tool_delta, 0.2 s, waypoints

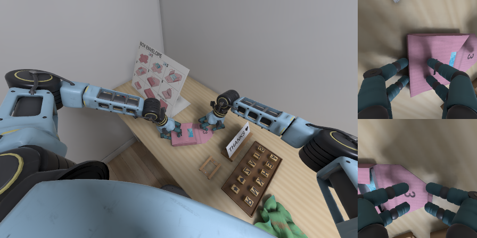R 161 570 335, -16 99 -2, 98 16 10, 23, tips 19 -20 109, 19 20 109, -19 19 109, -19 -20 109. L -28 559 295, 34 94 4, 94 -34 10, 32, tips 18 24 131, 19 -23 130, -19 -23 131, -19 25 131. Base. Camera 586, 0 82 57, 100 0 0

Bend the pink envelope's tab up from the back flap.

R500510504t500500500i500499500m500499500r500500500 L500500500500500499503t500501500i500499501m500499501r500498500 B500500500
